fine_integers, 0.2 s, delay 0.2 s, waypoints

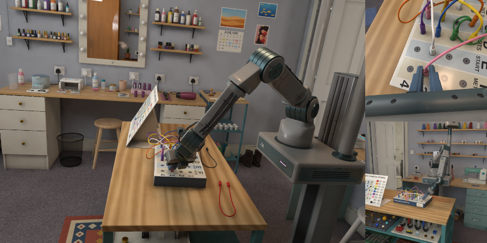R 593 43 873, 18 -63 -76, -96 -27 0, 10. Base. Camera 774 1093 1393, -18 -94 -29, -98 16 9
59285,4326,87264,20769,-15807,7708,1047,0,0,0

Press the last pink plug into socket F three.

59280,4318,86860,20802,-15995,7587,2046,0,4,-6
